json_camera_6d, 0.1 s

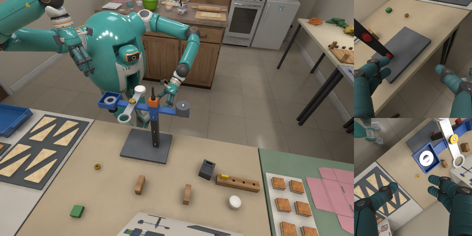R -353 -186 673, 11 77 63, 71 38 -59, 54, tips 0 -36 146, 12 35 146, -12 35 146. L -95 -60 967, -54 84 5, -54 -39 75, 82, tips 0 50 146, 12 -49 147, -12 -49 146. Base. Camera 805, 4 -68 -73
{"right": {"position": [-0.353, -0.186, 0.673], "rotation": [0.692, -0.515, 0.506, 0.713, 0.376, -0.592], "gripper": 0.054, "thumb": [0.000, -0.036, 0.146], "index": [0.012, 0.035, 0.146], "middle": [-0.012, 0.035, 0.146]}, "left": {"position": [-0.095, -0.060, 0.967], "rotation": [-0.650, -0.379, -0.659, -0.535, -0.387, 0.751], "gripper": 0.082, "thumb": [0.000, 0.050, 0.146], "index": [0.012, -0.049, 0.147], "middle": [-0.012, -0.049, 0.146]}, "base": [0.000, 0.000, 0.000]}

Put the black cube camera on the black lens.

{"right": {"position": [-0.358, -0.181, 0.667], "rotation": [0.663, -0.526, 0.532, 0.739, 0.350, -0.575], "gripper": 0.055, "thumb": [0.000, -0.036, 0.146], "index": [0.012, 0.036, 0.146], "middle": [-0.012, 0.035, 0.147]}, "left": {"position": [-0.040, -0.067, 1.000], "rotation": [-0.828, -0.211, -0.519, -0.383, -0.464, 0.799], "gripper": 0.082, "thumb": [0.000, 0.050, 0.145], "index": [0.012, -0.049, 0.147], "middle": [-0.012, -0.049, 0.146]}, "base": [0.000, 0.000, 0.000]}
